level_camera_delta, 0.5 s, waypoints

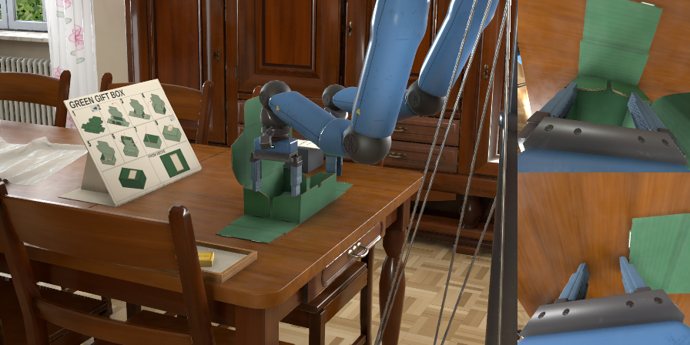R 216 624 2279, 0 100 0, -33 0 -94, 56. L 41 553 1897, 1 100 -1, -89 1 46, 93. Base. Camera 636, 0 26 97, 100 0 0

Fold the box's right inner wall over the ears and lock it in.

R497497492507501518500 L501514500501500500501 B500500500
